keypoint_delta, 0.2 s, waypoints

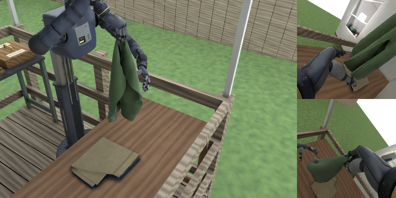R -131 539 1213, 0 100 0, 99 0 -12, 0, tips 19 53 119, 23 64 127, 4 48 122, -12 49 122, -27 51 109. L -58 893 1377, -56 38 -74, -80 0 60, 96, tips 15 12 123, 21 -106 124, 4 -106 125, -13 -107 122, -28 -104 102. Base. Camera 1224, 1 59 81, 100 -2 0

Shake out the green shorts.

R500499501499500499499500499t502526482i496468486m501496497r500500500l500500500 L485507480499500500500500500 B500500500
